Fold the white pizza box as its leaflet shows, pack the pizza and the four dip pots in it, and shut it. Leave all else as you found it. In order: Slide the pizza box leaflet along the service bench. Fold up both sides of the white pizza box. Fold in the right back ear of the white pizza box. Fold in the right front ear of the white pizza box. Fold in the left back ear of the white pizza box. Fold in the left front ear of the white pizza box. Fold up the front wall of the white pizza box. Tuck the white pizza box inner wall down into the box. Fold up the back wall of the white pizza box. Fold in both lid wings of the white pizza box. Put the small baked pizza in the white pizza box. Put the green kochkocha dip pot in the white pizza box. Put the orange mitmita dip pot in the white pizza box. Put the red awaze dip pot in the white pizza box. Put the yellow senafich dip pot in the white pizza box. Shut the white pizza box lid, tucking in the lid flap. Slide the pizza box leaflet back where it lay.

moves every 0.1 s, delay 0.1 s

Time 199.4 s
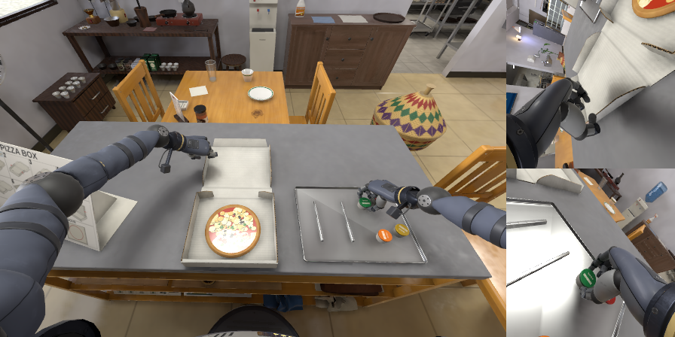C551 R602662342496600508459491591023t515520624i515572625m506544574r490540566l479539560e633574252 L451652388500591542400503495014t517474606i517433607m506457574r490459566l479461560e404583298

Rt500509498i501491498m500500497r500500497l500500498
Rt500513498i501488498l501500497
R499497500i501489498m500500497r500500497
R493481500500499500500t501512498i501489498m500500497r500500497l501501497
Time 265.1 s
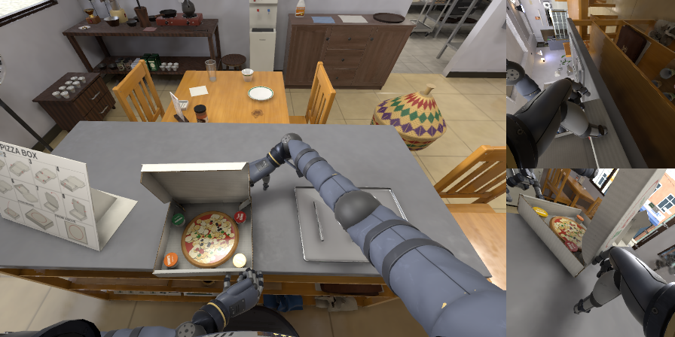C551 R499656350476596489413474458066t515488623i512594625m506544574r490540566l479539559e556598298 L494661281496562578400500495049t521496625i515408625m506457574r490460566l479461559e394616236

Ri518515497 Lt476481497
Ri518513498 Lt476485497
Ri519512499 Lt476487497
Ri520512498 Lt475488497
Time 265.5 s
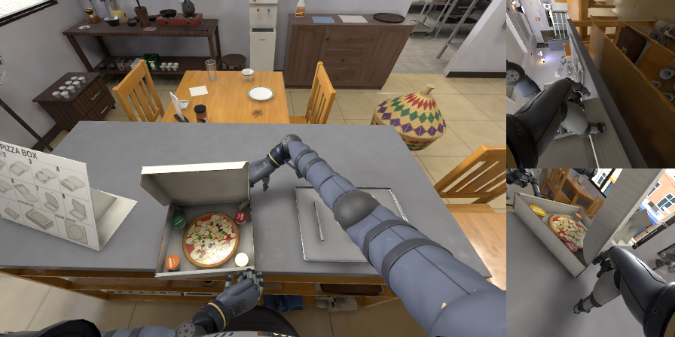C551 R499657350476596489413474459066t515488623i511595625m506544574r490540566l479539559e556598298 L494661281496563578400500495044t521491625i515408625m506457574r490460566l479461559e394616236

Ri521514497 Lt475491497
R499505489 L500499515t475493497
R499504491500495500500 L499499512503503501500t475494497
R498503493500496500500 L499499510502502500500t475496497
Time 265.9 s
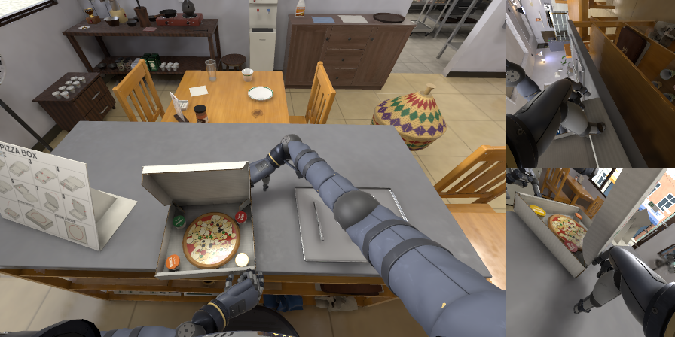C551 R499657350476596489413474458066t515488623i511594625m506544574r490540566l479539559e556598298 L494661281497563578400500496043t520490625i515408625m506457574r490460566l479461559e393616236

R499502494500497500500i521514497 L500498507502502500500t475499497
R499500495500498500500i520513497 L499498505502502500500t476500497
R499500495 L499498504502502500500t477501497
R499501495499497499500i516511496 L500499504502502501500t480500497
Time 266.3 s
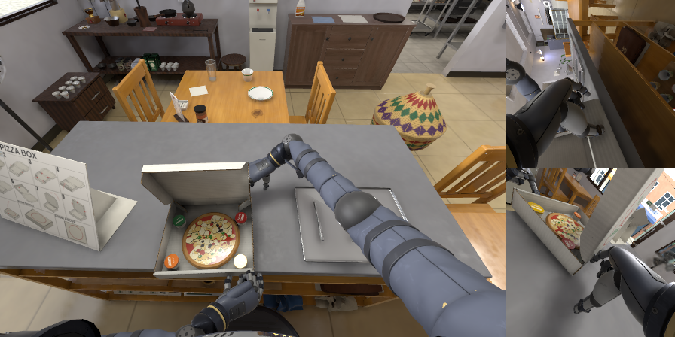C551 R499657351475596490412474460067t515488623i520596626m506544574r490540566l479539559e557598298 L494661279496563577400501494048t515495625i515408625m506457574r490460566l479461559e394616235

Ri511512496 L500499506502502501500
R498502495500497500500i509511497 Lt485496498
Ri506511498
Ri505510498 Lt487493499
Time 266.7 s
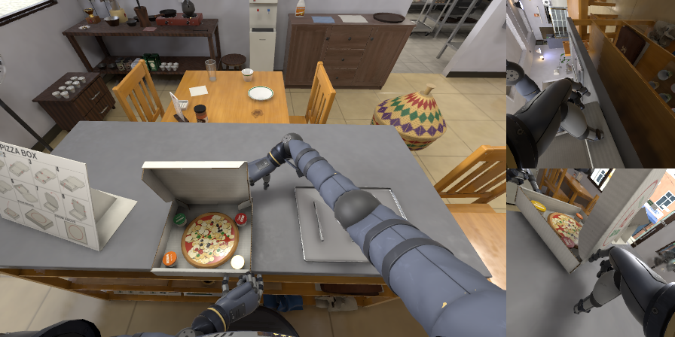C551 R499656351476597490412474460066t515488623i524595626m506544574r490540566l479539559e556598298 L494661279495563577400500493054t512502624i515408625m506457574r490460566l479461559e394616234

Ri504508499 Lt488492499
Ri503508498 Lt489491499
Lt490491499
Ri503509497 Lt490491500
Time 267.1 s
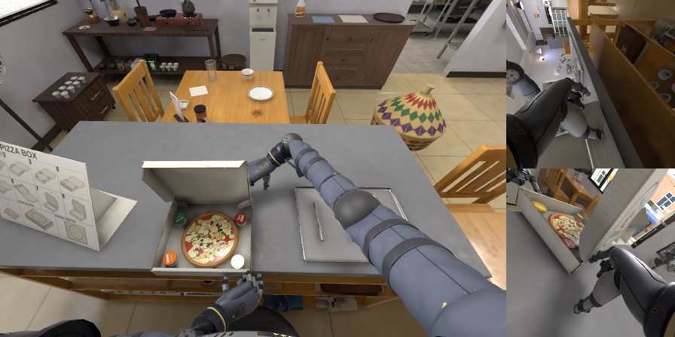C551 R499657351476597490412474459066t515488623i521594626m506544574r490540566l479539559e556598298 L494661279495563577400500493053t512501624i515408625m506457574r490460566l479461559e394616234

Ri503509498 Lt491492500
R498501495i502508499 L501497505t491492500e498499510
Ri504507500e504506499 Le498502510
R499501496i503507499e506511498 Lt492492500e497507507
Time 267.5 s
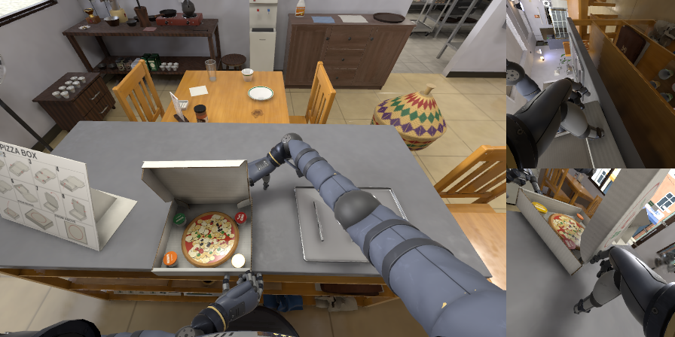C551 R499656351476597490412474459065t515488623i518593626m506544574r490540566l479539559e556598298 L494660280495563578400500494052t514499624i515408625m506457574r490460566l479461559e394616235

Ri503509498e507516498 Le497511506
Ri503510497e507518498 Le497513507
Ri503511498e506517499 Lt492495499e497513507
Ri503510498e505514499 Le498511506
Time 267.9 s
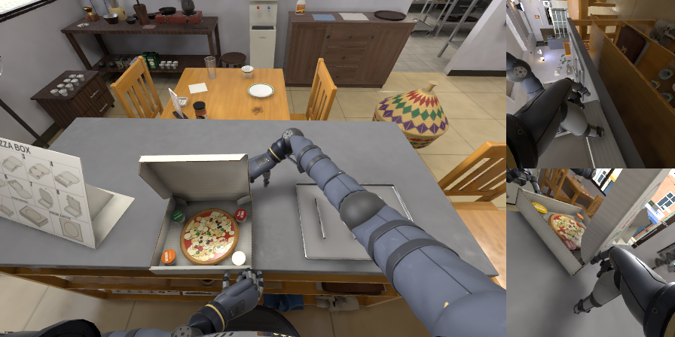C551 R499650351476597490412474459065t515488623i516593626m506544574r490540566l479539559e559597298 L494654280495563578400500494050t514497625i515408625m506457574r490460566l479461559e393614236

R499501496e503510499 L500499504t493495499e498508505
Re501506499 Lt493496500e498503505
Ri504508499
R498500497i504507499 Lt493497500
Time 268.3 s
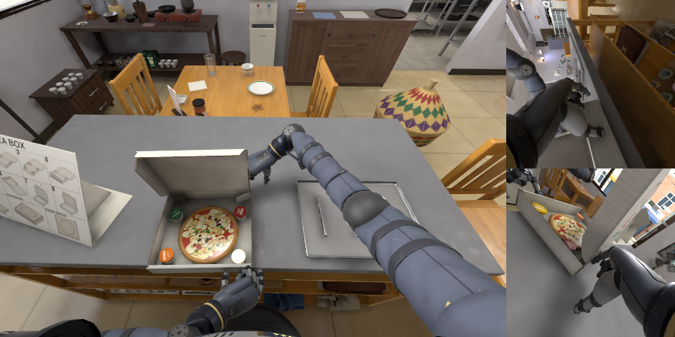C551 R499647350476597490412474459066t515488623i515594626m506544574r490540566l479539559e561598298 L494651280495563578400500494050t515497624i515408625m506457574r490460566l479461559e392615237

L501499503
Lt493497499
L500499503t493497499
hold
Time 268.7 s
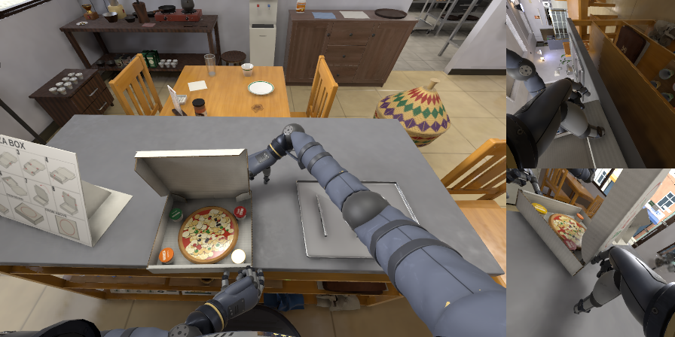C551 R499647350477597490413474459066t515488623i515594626m506544574r490540566l479539559e561598298 L494651280495563578400500494050t515498624i515408625m506457574r490460566l479461559e393615237

R503501498 L504499504t494498500
R508500500i505507499 L510499506
R512500502 L514499508
R513500503 L515499508
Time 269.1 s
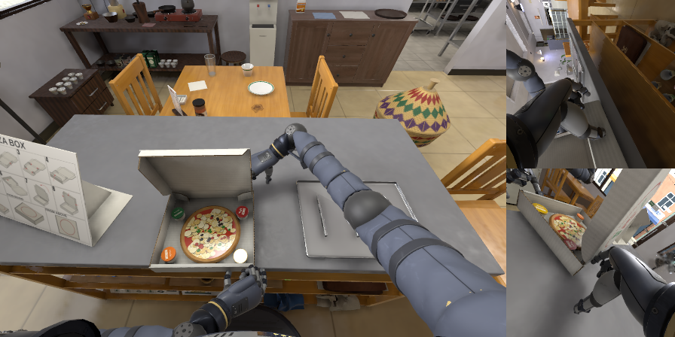C551 R502647351476597490413474459066t515488623i516594626m506544574r490540566l479539559e562598298 L497651281495563578400500494053t517500624i515408625m506457574r490460566l479461559e395616238

R513500503 L514499508
R513500502 L513499508
R513500502i504506499 L513498508
R513501502 L514498508
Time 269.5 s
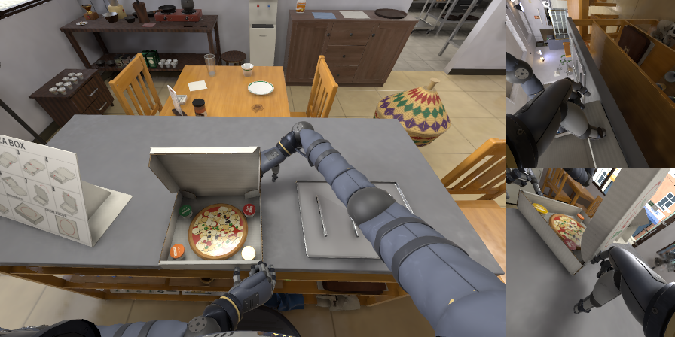C551 R508647353476597490413474459066t515488623i516594626m506544574r490540566l479539559e563596299 L502651283495563578400500494053t517500624i515408625m506457574r490460566l479461559e400620239

R512500503 L514499508t493495500
R512500503i503505499 L514499508t492494500
R512500502 L514499508
R513500502i503505500 L513499507
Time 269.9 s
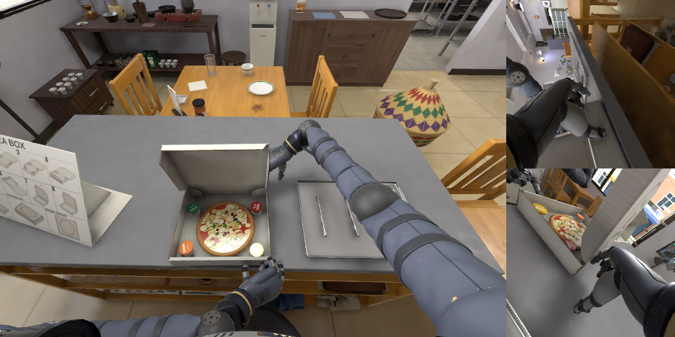C551 R513647355476597490413474459065t515488623i516593626m506544574r490540566l479539559e564594300 L508651285495563578400500494052t517500624i515408625m506457574r490460566l479461559e406624241

R513500502i503505500 L514499507
R512501503i503505500 L514499508
R509500502i503507499 L509499505t492494500
R503500501i503508498 L504499501
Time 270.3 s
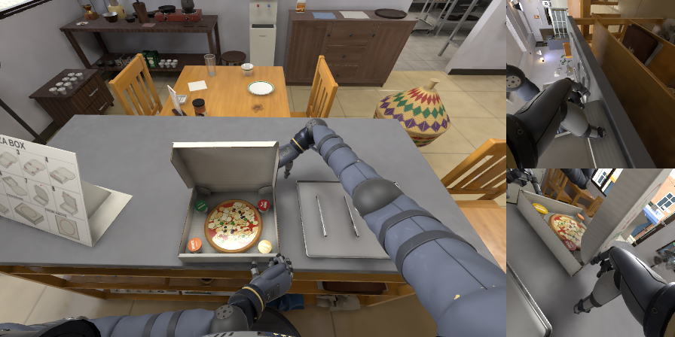C551 R519647358476597490413474459065t515488623i516592627m506544574r490540566l479539559e565592301 L514651287495562578400500494052t517499624i515408625m506457574r490460566l479461559e412626243

Ri503509498 L501500499
hold
hold
Lt495497500
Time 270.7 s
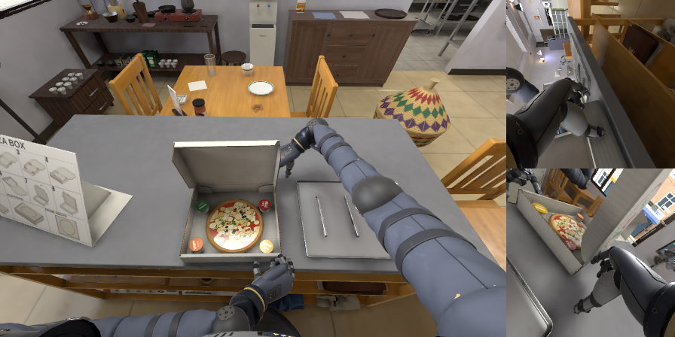C551 R520647358477597490413474459066t515488623i516594626m506544574r490540566l479539559e565591302 L514651287496562578400500494050t515497624i515408625m506457574r490460566l479461559e413627243

hold
Lt495497500
hold
Ri502507499 Lt496498500
hold
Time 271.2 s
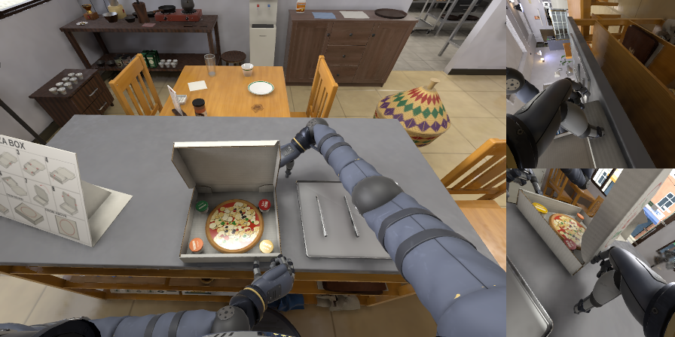C551 R520647358477597490413474458066t515488623i516594626m506544574r490540566l479539559e564591302 L514651287496562578400500495050t515498625i515408625m506457574r490460566l479461559e413627243

hold
Lt496498500
L500499501
Lt496499500
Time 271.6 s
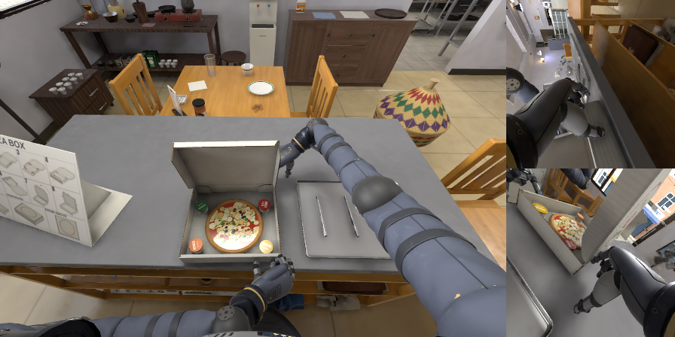C551 R519647358477597490413474458067t515488623i516596626m506544574r490540566l479539559e564591302 L514651287496562578400500495051t516498625i515408625m506457574r490460566l479461559e413627243

hold
Ri502506498 Lt496499500
hold
Ri502507498
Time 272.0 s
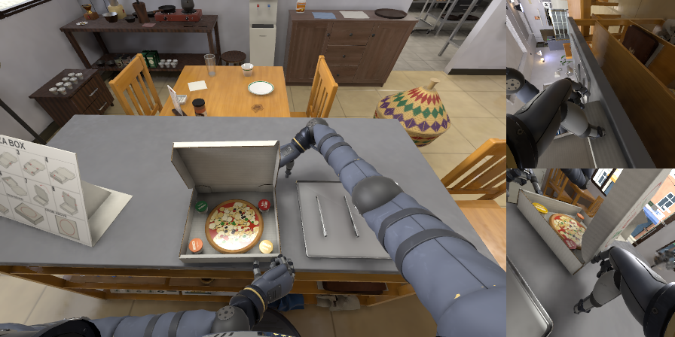C551 R519647358477597490413474458067t515488623i516596626m506544574r490540566l479539559e564591302 L514651287496562578400500495051t516498625i515408625m506457574r490460566l479461559e413627243

Ri501506499
Ri501504500
Ri502504500 Lt496499499
hold
Ri502504499
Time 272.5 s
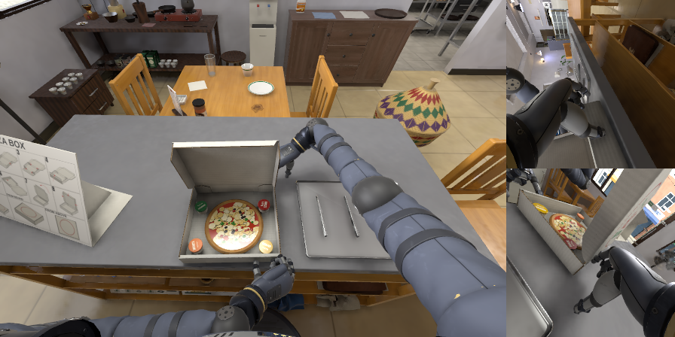C551 R519647358477597489413474458067t515488623i515597626m506544574r490540566l479539559e564591302 L514651287496562578400500495051t516499625i515408625m506457574r490460566l479461559e413627243

hold
hold
Ri502505499
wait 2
Ri502504499
Lt497498501
hold
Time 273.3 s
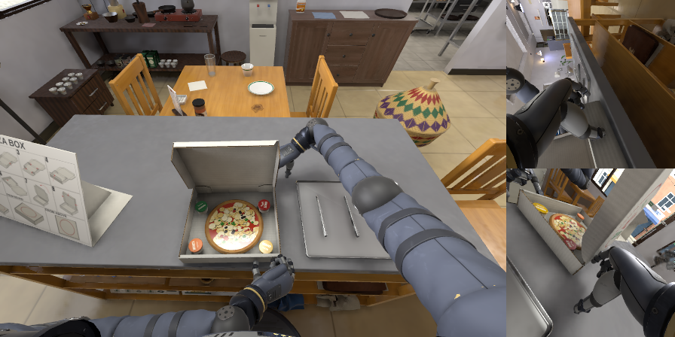C551 R519647358477597489413474458067t515488623i515596626m506544574r490540566l479539559e564591302 L514651287496562578400500495052t516499624i515408625m506457574r490460566l479461559e413627243

Lt496498501
Ri502503500
hold
Ri503502500
Lt495499499
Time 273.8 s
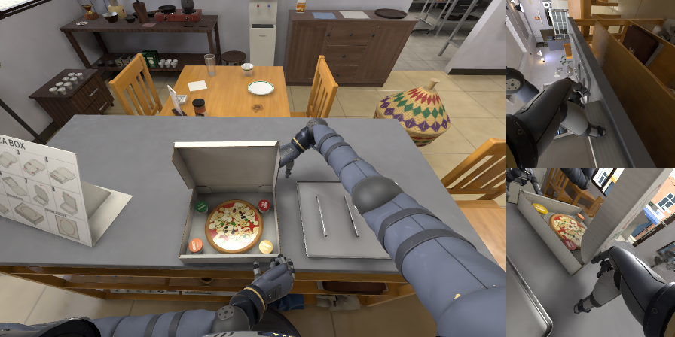C551 R519647358477597489413474458067t515488623i515596626m506544574r490540566l479539559e564591302 L514651287496562578400500495051t517498625i515408625m506457574r490460566l479461559e413627243

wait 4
Ri501504499
hold
Lt494499500
hold
Ri501503500
hold
hold
hold
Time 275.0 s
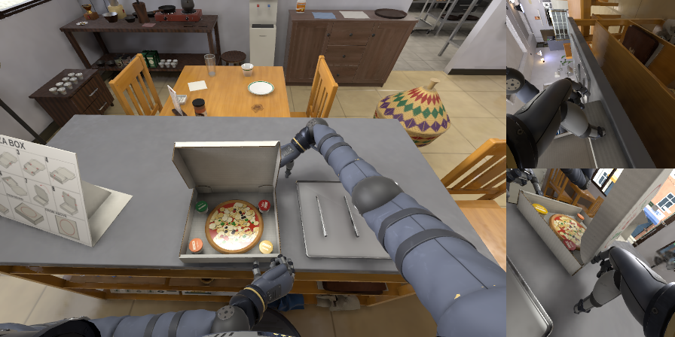C551 R519647358477597489413474458066t515488623i516595626m506544574r490540566l479539559e564591302 L514651287496562578400500495051t517499625i515408625m506457574r490460566l479461559e413627243

hold
hold
Lt494500499
Ri501504499
hold
Ri501505499
Ri502505499
hold
Lt495499500
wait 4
Lt495499501
hold
Ri502504499
hold
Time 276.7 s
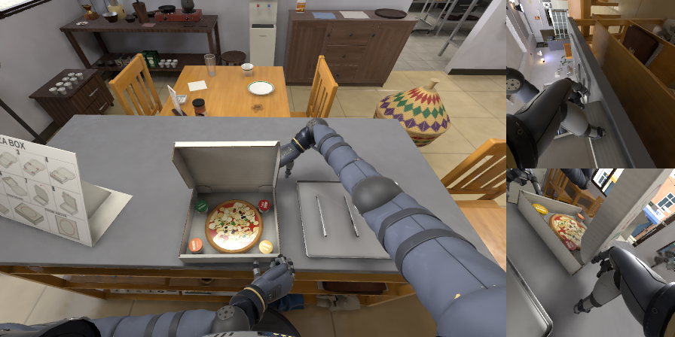C551 R519647358477597489413474458067t515488623i515596626m506544574r490540566l479539559e564591302 L514651287496562578400500495052t516499625i515408625m506457574r490460566l479461559e413627243

Lt495499499
Ri502503500
hold
Ri502502500
hold
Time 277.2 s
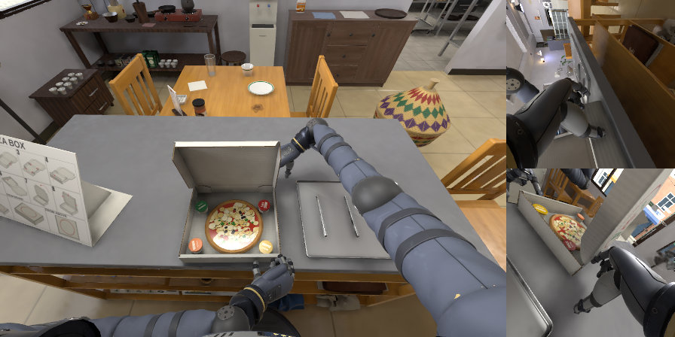C551 R519647358477597489413474458066t515488623i515596626m506544574r490540566l479539559e564591302 L514651287496562578400500495052t516499624i515408625m506457574r490460566l479461559e413627243

hold
hold
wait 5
R500499499506500501500 Lt496499500
R500497498512500501500
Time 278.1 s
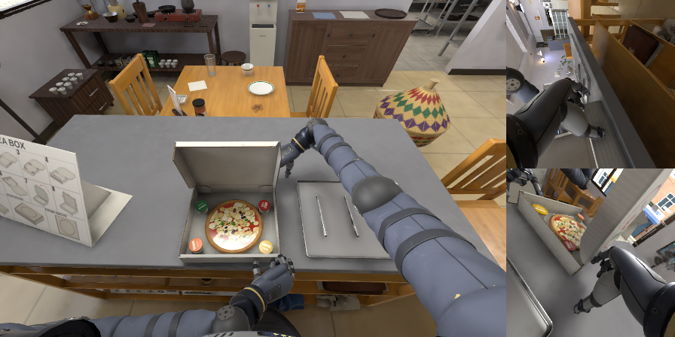C551 R519647358477597489413474458066t515488623i515595626m506544574r490540566l479539559e564591302 L514651287496562578400500495052t516499624i515408625m506457574r490460566l479461559e413627243

R501497497514500500500i502504499
R500498497515500501500
R499498497515500501500i502503500
R499498497515500501500e521512483
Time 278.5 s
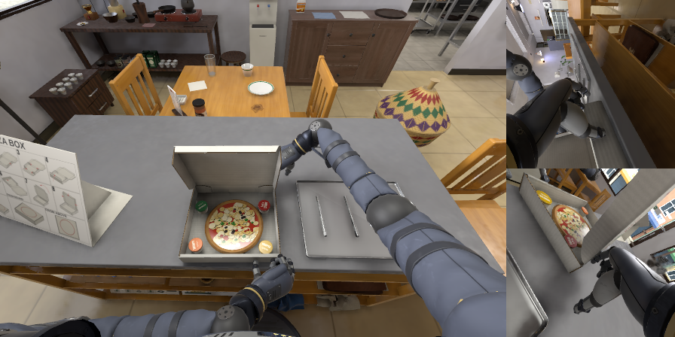C551 R519646358476597509413483454066t515488623i516596626m506544574r490540566l479539559e574599295 L514651287496562578400500495052t516499624i515408625m506457574r490460566l479461559e413627243

R499499497515500501500i502502500 Lt496498500
R500499496514500500500
R500499496514500500500
R500499496515500501500
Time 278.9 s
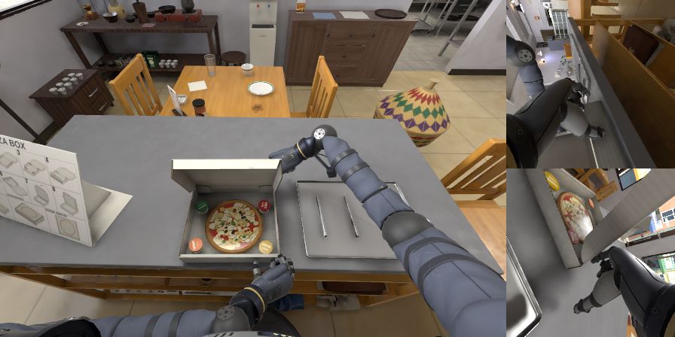C551 R519644358476592530413493451067t515488623i516596626m506544574r490540566l479539559e582604288 L514651287496562578400500495052t516499625i515408625m506457574r490460566l479461559e413627243

R500500495516500500500i501502499
R500500495515500500500
R500500495515500500500 Lt496498499
R499500495516500500500i501502500
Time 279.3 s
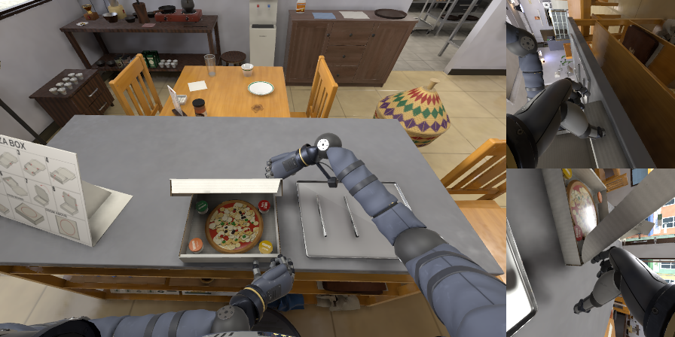C551 R519643358475583550413503451067t515488623i516596626m506544574r490540566l479539559e588608281 L514651287496562578400500495052t516499625i515408625m506457574r490460566l479461559e413627243

R499500495516500500500
R499500495515500500500i501501500
R500500495515500500500i501500500
R500500496515500500500
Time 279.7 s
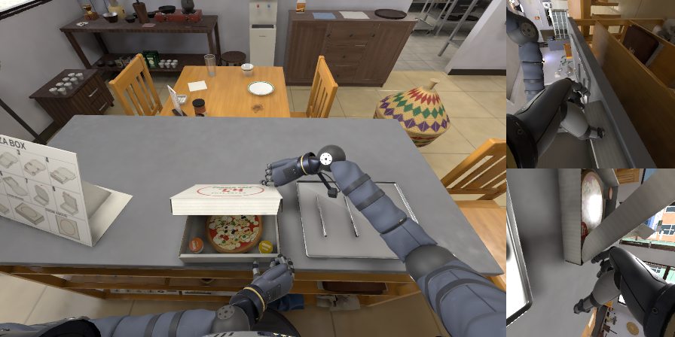C551 R519641357475570567413514453067t515488623i516596626m506544574r490540566l479539559e593612273 L514651287496562578400500495051t516499624i515408625m506457574r490460566l479461559e413627244

R500500497510500500500 Lt497498501
Ri501501500
R500502499i501501500
hold
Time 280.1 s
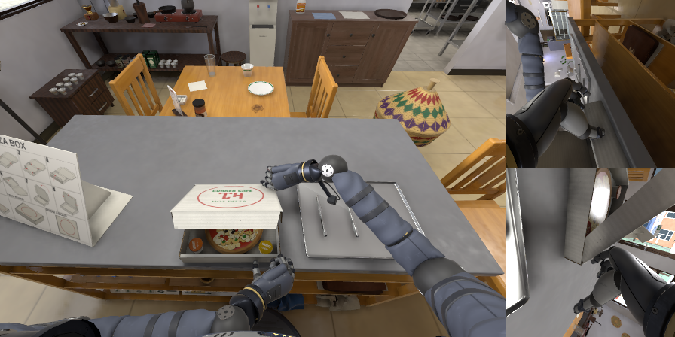C551 R519640356475560576413520455066t515488623i516595626m506544574r490540566l479539559e595614268 L514651287496562578400500495051t516499624i515408625m506457574r490460566l479461559e413627244

hold
hold
Lt497499500
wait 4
Lt498499500
Lt498499499
hold
Lt498500499
hold
Lt498499500
hold
Lt498499501
hold
hold
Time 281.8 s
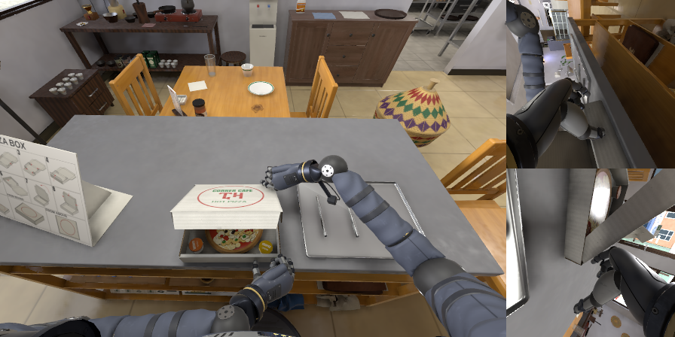C551 R519640356475560576413520455066t515488623i515595626m506544574r490540566l479539559e595614268 L514651287496562578400500495052t516499624i515408625m506457574r490460566l479461559e413627244

hold
Ri501502500
hold
hold
Lt498500500
Ri502501500
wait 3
Ri501502499
Lt498500499
hold
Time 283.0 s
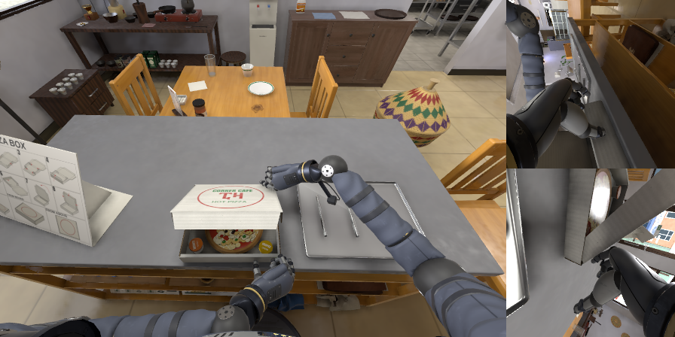C551 R519641356475560576413520455067t515488623i516597626m506544574r490540566l479539559e595614268 L514651287496562578400500495051t516499625i515408625m506457574r490460566l479461559e413627244

hold
Ri501502500
Ri501501500
Ri501500500
hold
Ri501500500 Lt498500501
hold
Ri501500500
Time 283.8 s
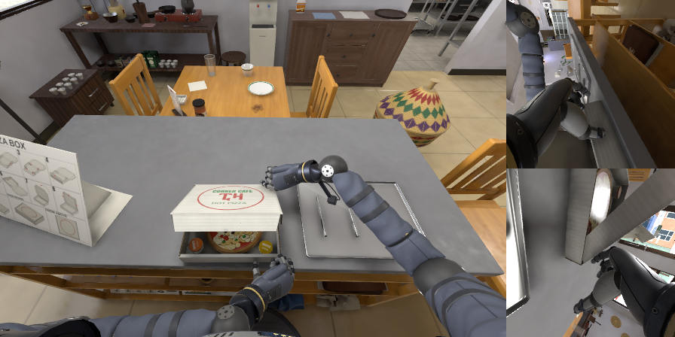C551 R519641356475560576413520455067t515488623i516596626m506544574r490540566l479539559e595614268 L514651287496562578400500495052t516499624i515408625m506457574r490460566l479461559e413627244

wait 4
Ri501500500
Lt498500499
hold
hold
Ri500500501
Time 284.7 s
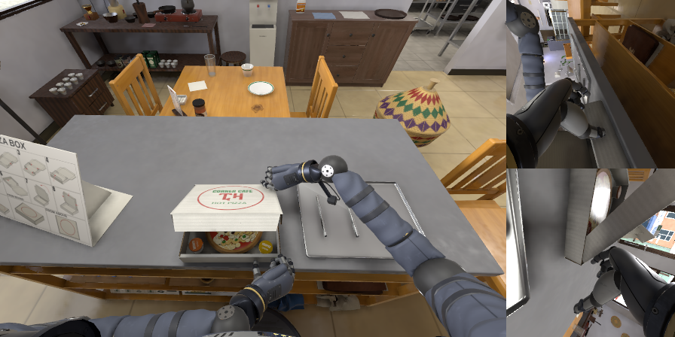C551 R519641356475560576413520455066t515488623i516594626m506544574r490540566l479539559e595614268 L514651287496562578400500495052t516499624i515408625m506457574r490460566l479461559e413627244

hold
hold
Ri501499500
Ri501501499
Ri501503499
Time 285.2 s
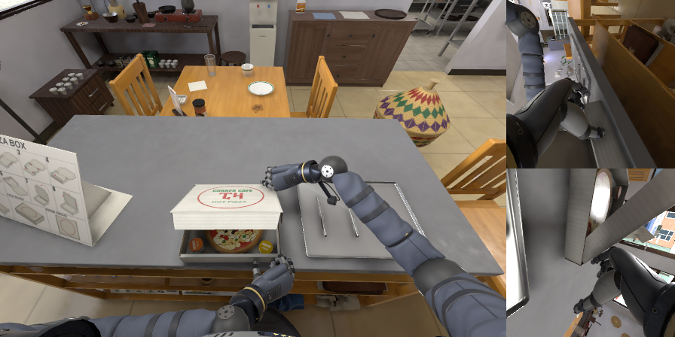C551 R519641356475560576413520455066t515488623i515594627m506544574r490540566l479539559e595614268 L514651287496562578400500495052t516499624i515408625m506457574r490460566l479461559e413627244

R496500499500500500500i501505499
R489498497499500500500i501505499 Lt498500501
R484497495i501504499 Lt498499501
R482496495499500500500
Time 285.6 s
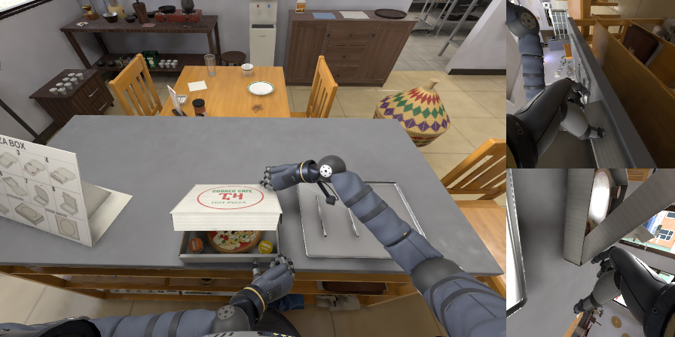C551 R517640355475561575413520455067t515488623i516596626m506544574r490540566l479539559e594614269 L514651287496562578400500495052t516499624i515408625m506457574r490460566l479461559e413627244

R482496496
R483496496499500500500
R483496496498500500500i500501500
R483496496
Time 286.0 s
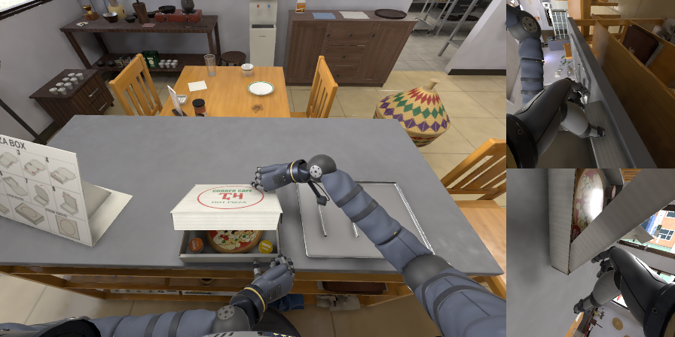C551 R510639353475562574413519455068t515488623i516598626m506544574r490540566l479539559e590615271 L514651287496562578400500495051t516499625i515408625m506457574r490460566l479461559e413627244

R484496496499500500500
R483496496499500500500i500499500 Lt498500499
R487497497496500499500
R493500498490500499500
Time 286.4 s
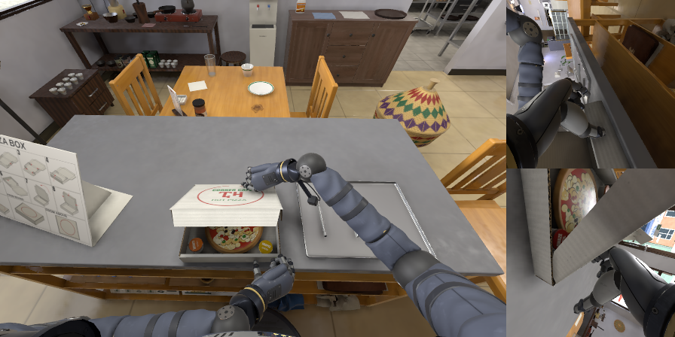C551 R503637352475564573413518454067t515488623i516598626m506544574r490540566l479539559e586616273 L514651287496562578400500495051t516499625i515408625m506457574r490460566l479461559e413627244

R497502499486500500500
R499503500484500500500
R498503500484500500500
R498503499484500500500
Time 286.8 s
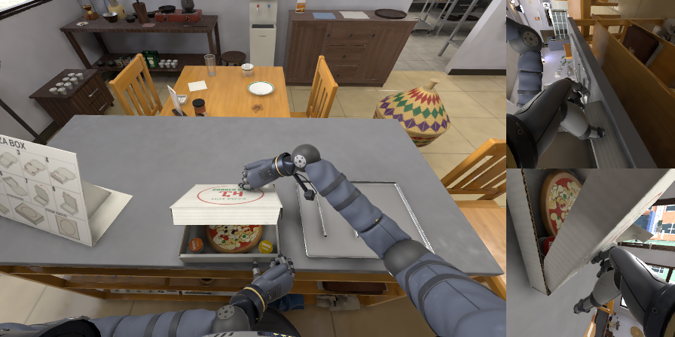C551 R501638350475577559413509452066t515488623i515595626m506544574r490540566l479539559e582613278 L514651287496562578400500495052t516499624i515408625m506457574r490460566l479461559e413627244

R498504499484500500500
R498504499484499499500
R499504499484499499500i503505499
R499505499484498499500
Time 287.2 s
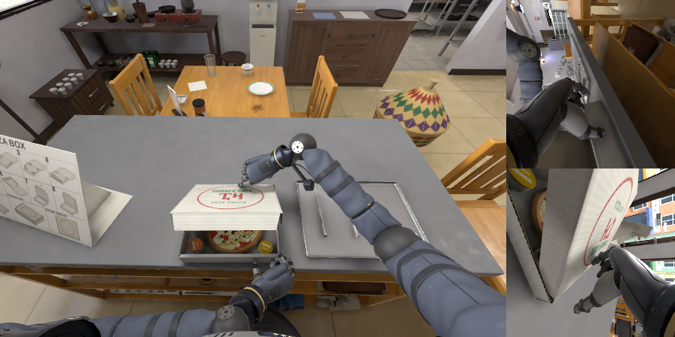C551 R500639350475589539413497451065t515488623i514592626m506544574r490540566l479539559e577610284 L514651287496562578400500495052t516499624i515408625m506457574r490460566l479461559e413627243

R499506499484497499500 Lt498499501
R499506499484497499500i504505500
R499507499485498498500
R499507499485498498500i504502501
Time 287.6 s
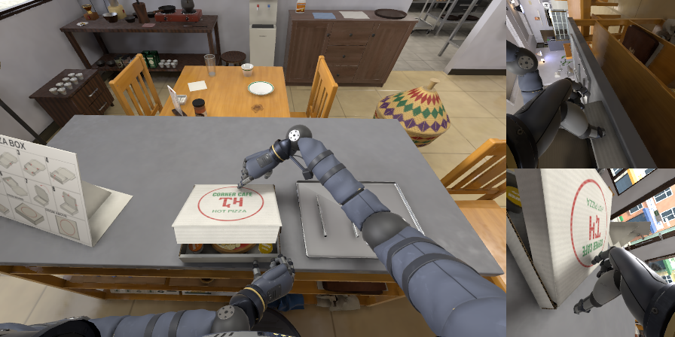C551 R500641349475595516414485451066t515488623i514595625m506544574r490540566l479539559e571606291 L514651287496562578400500495052t516499625i515408625m506457574r490460566l479461559e413627243

R499507500484497498500i504501500
R499507500484497499500
R499506500489498499500
R500504500495499499500 Lt498500499
